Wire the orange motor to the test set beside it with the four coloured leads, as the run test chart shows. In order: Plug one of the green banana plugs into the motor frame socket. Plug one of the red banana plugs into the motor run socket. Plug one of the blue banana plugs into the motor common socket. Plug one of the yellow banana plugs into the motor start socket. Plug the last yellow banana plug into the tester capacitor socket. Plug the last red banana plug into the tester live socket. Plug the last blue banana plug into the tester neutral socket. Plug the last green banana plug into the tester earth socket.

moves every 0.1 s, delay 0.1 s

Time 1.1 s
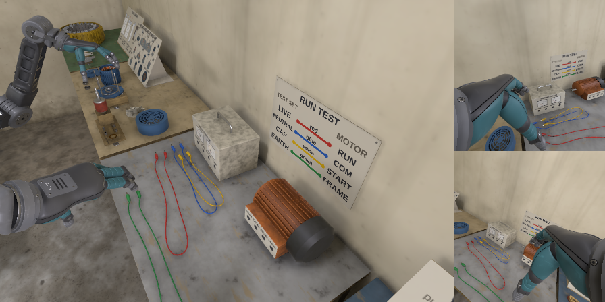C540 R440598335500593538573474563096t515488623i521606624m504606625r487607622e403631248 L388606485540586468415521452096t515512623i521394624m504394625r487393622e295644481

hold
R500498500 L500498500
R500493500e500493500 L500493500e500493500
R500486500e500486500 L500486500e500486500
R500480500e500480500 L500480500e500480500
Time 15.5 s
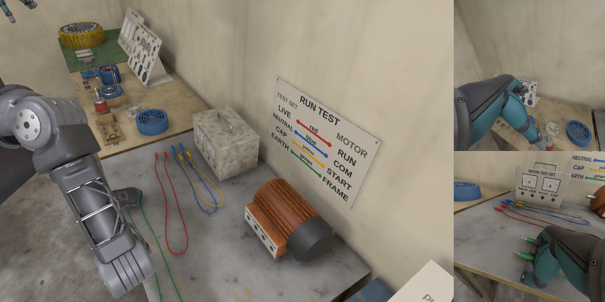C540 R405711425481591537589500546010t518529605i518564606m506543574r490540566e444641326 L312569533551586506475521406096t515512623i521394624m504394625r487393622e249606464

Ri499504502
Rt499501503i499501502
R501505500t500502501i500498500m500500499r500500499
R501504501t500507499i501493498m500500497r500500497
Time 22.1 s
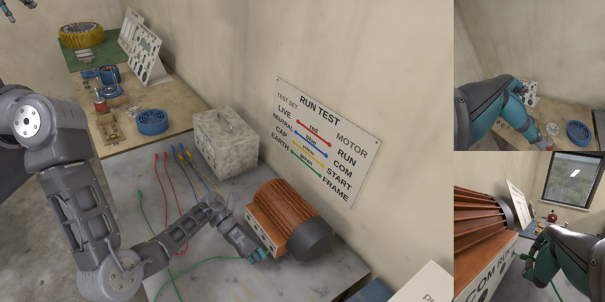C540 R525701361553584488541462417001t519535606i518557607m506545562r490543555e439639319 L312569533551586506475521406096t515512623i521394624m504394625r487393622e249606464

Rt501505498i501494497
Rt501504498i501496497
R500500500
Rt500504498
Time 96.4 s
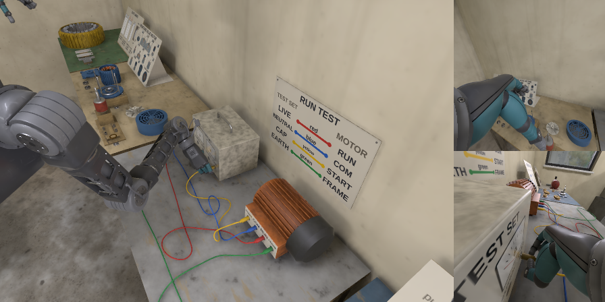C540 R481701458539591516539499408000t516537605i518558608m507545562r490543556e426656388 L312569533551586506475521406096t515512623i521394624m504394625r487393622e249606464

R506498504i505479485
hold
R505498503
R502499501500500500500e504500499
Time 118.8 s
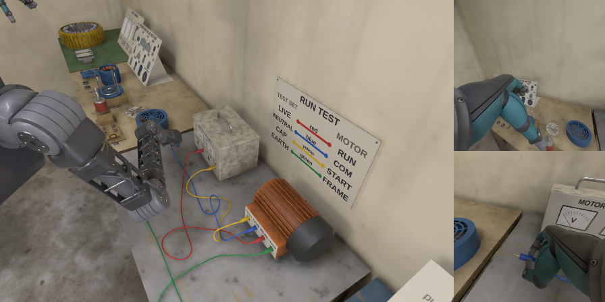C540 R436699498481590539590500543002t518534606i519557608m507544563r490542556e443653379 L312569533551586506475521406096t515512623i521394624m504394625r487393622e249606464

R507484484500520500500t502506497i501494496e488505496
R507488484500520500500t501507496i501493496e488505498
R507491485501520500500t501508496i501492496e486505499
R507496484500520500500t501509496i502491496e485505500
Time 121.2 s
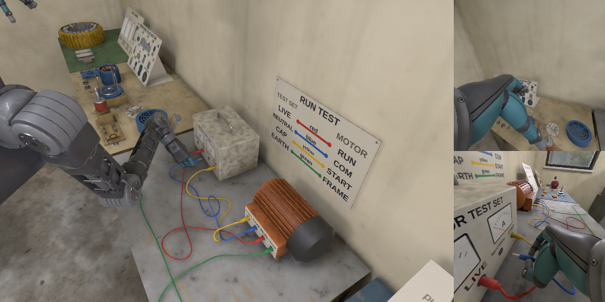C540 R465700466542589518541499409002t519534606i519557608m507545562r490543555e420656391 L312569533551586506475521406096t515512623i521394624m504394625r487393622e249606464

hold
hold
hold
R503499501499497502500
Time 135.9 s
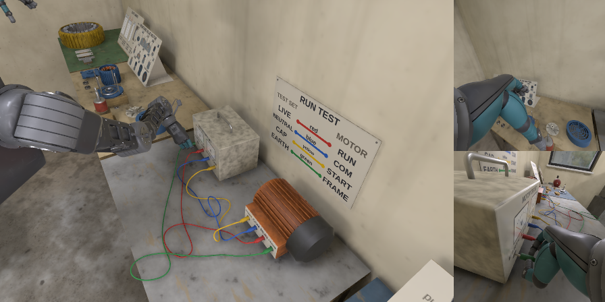C540 R459701496537591517542500409002t518534606i519557608m506545563r489544555e424634425 L312569533551586506475521406096t515512623i521394624m504394625r487393622e249606464

R508498505t501511494i501489493
R509497506500500500500t502514493i502487492
R509497506t502516491i503485491
R508497506500500501500t503517490i504483489
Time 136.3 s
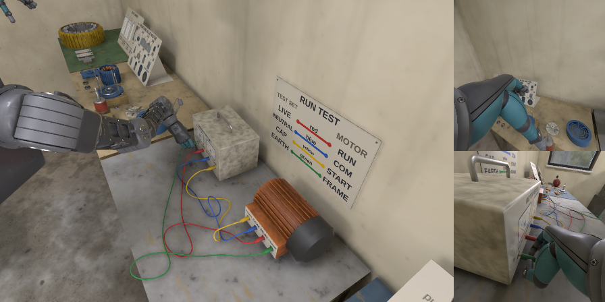C540 R460701497538591517541500409001t517535605i518557607m506545563r489543556e424631427 L312569533551586506475521406096t515512623i521394624m504394625r487393622e249606464

R510497507500501501500t504519489i504481488r500501499
R510497507500500500500t504520488i504480486
R510496507501499499500
hold
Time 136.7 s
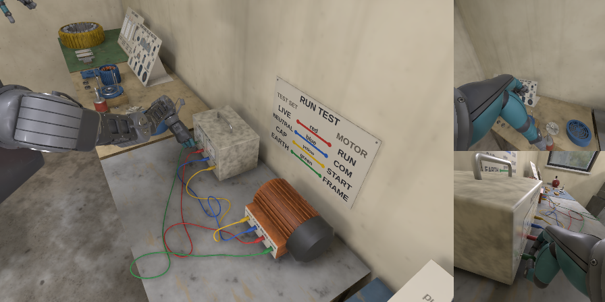C540 R461701497537592516540499408000t516536605i519557608m506545563r489544555e424628430 L312569532551586506475521406096t515512623i521394624m504394625r487393622e249606464

hold
R507496505501499499500
hold
hold
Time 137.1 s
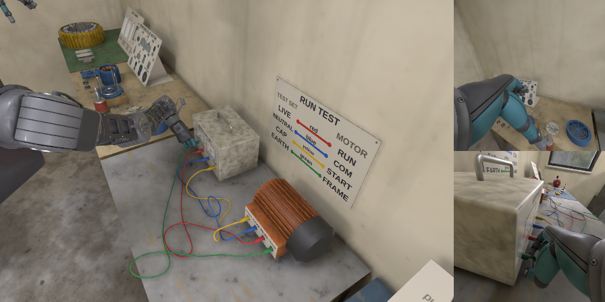C540 R462701498537591517541500409000t516536605i519557608m506545563r489544555e425628430 L312569533551586506475521406096t515512623i521394624m504394625r487393622e249606464

R502498502
R499499500
R498499499
R497500499
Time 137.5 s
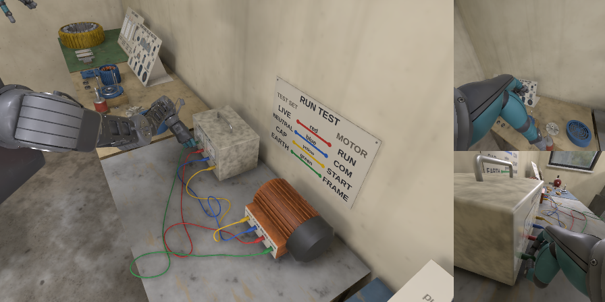C540 R462701498538591518541500409000t517536606i519557608m506545563r489544555e425631428 L312569533551586506475521406096t515512623i521394624m504394625r487393622e249606464

hold
hold
R500500500t502510495i502489494
R501499501t499500500i500499500
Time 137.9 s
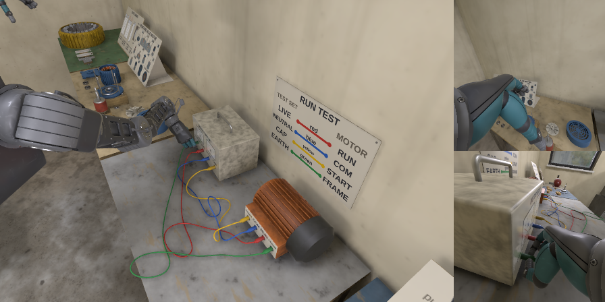C540 R462701497538591518541500409000t518536606i519557608m506545563r489544555e425631428 L312569533551586506475521406096t515512623i521394624m504394625r487393622e249606464

Rt500498500i499502500
Rt499496501i497504499
R500498500t500492500i499509499m500499503r500499502
R498496499t500493502i498508499m500499506r501497506
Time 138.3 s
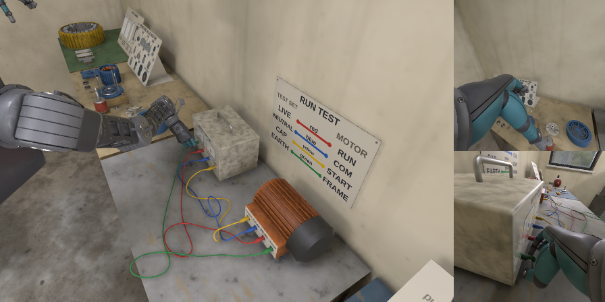C540 R462701498538591518541500409004t518533606i519560609m506545563r489544555e425631428 L312569533551586506475521406096t515512623i521394624m504394625r487393622e249606464

R496492497t500497500i499505500r501497506
R494487497i499500500m500500506r500498506
R490478494m500500505r500500505
R484471493t499494500i499505500m500500505r500500504
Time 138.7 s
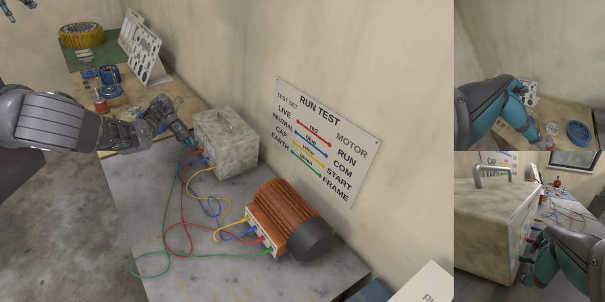C540 R461698497538591518541500409013t518527607i518567608m506544569r490540562e425633425 L312569533551586506475521406096t515512623i521394624m504394625r487393622e249606464

R479469491500499500500t498485505i498517506e477519484
R477471489t497485507e451519486
R473474484t498490505e438514487
R475478484499501499500e448506490
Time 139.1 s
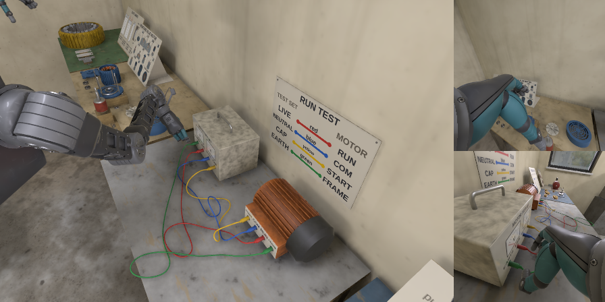C540 R451684493537591519542502409035t515513612i516582614m506544574r490540566e411642418 L312569533551586506475521406096t515512623i521394624m504394625r487393622e249606464

R486487490t499499501e470502495
Rt500499500
hold
hold
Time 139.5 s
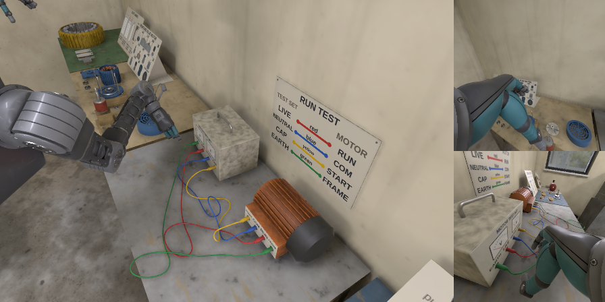C540 R446679490537591518542501409038t514511614i515583614m506544574r490540566e403643416 L312569533551586506475521406096t515512623i521394624m504394625r487393622e249606464

R499500500
hold
hold
hold
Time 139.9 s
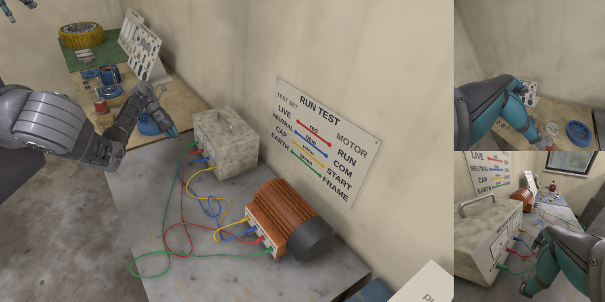C540 R446679490538591518542500409038t515510613i515583614m506544574r490540566e403643416 L312569533551586506475521406096t515512623i521394624m504394625r487393622e249606464

hold
hold
hold
hold
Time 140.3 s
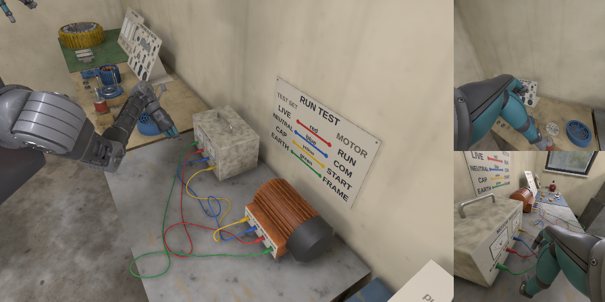C540 R446679490538591518542500409038t515510613i515583614m506544574r490540566e403643416 L312569533551586506475521406096t515512623i521394624m504394625r487393622e249606464

hold
hold
hold
hold
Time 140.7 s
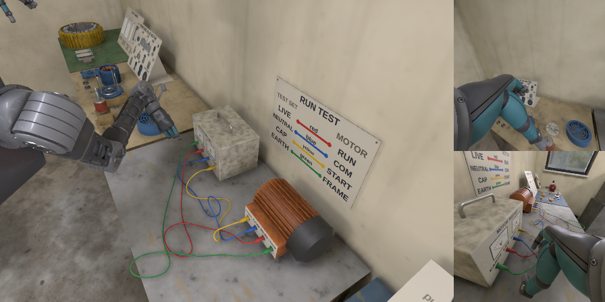C540 R446679490538591518542500409038t515510613i515583614m506544574r490540566e403643416 L312569533551586506475521406096t515512623i521394624m504394625r487393622e249606464

done
